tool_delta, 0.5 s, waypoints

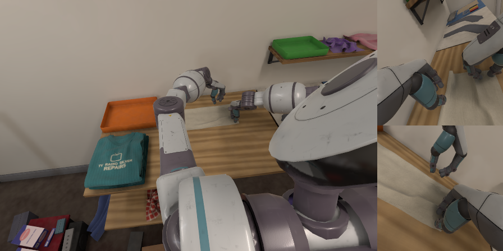R 239 858 906, 1 100 -1, -11 1 99, 14, tips 21 41 153, 30 75 155, 5 75 155. L 137 798 1024, -1 100 -1, -78 -1 -62, 22, tips 22 -37 153, 30 -79 154, 6 -79 154. Base. Camera 1660, -5 71 71, 100 6 0

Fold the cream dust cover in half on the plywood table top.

R500499502500500500499t500500500i500500500m501500500 L507471507500499509499t500500500i500499500m500501500 B500500500
